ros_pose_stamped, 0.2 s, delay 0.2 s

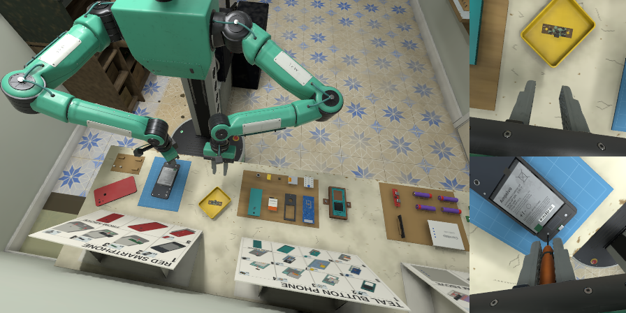R 456 31 888, -1 0 -100, -68 -73 1, 15. L 490 241 918, 33 0 -94, -1 -100 0, 31. Base. Camera 868 372 1751, -47 -9 -88, -15 99 -2
right_pose: {position: {x: 0.4562, y: 0.0308, z: 0.8878}, orientation: {x: 0.931, y: -0.366, z: -0.005, w: 0.001}}
right_gripper: {position: 0.0146}
left_pose: {position: {x: 0.4900, y: 0.2414, z: 0.9175}, orientation: {x: 0.986, y: -0.005, z: 0.169, w: 0.001}}
left_gripper: {position: 0.0310}
base: {forward: 0.0000, left: 0.0000, turn_left: 0.000}

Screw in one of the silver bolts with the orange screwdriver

right_pose: {position: {x: 0.4573, y: 0.0317, z: 0.8898}, orientation: {x: 0.994, y: 0.106, z: -0.003, w: -0.003}}
right_gripper: {position: 0.0000}
left_pose: {position: {x: 0.4892, y: 0.2414, z: 0.9177}, orientation: {x: 0.985, y: -0.005, z: 0.170, w: 0.001}}
base: {forward: -0.0001, left: 0.0000, turn_left: 0.000}
